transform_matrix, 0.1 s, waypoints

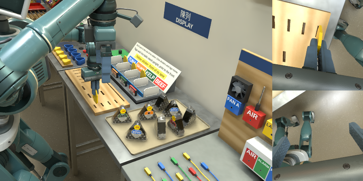R 324 -329 413, 0 0 -100, 0 -100 0, 110. L 345 74 99, 0 0 -100, -96 -26 0, 4. Base. Camera 236 -976 725, 24 83 -50, 97 -24 7
right matrix: 1.000 0.000 0.000 0.324 0.000 -1.000 -0.001 -0.329 0.000 0.001 -1.000 0.413; gripper: 0.110
left matrix: 0.264 -0.965 0.001 0.345 -0.965 -0.264 -0.001 0.074 0.001 0.000 -1.000 0.099; gripper: 0.004
base: 0.000 0.000 0.000

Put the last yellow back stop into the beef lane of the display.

right matrix: 1.000 0.000 0.000 0.324 0.000 -1.000 0.000 -0.331 0.000 0.000 -1.000 0.412
left matrix: 0.269 -0.963 -0.006 0.345 -0.963 -0.269 0.006 0.073 -0.007 0.004 -1.000 0.099; gripper: 0.000
base: 0.012 -0.016 -0.088
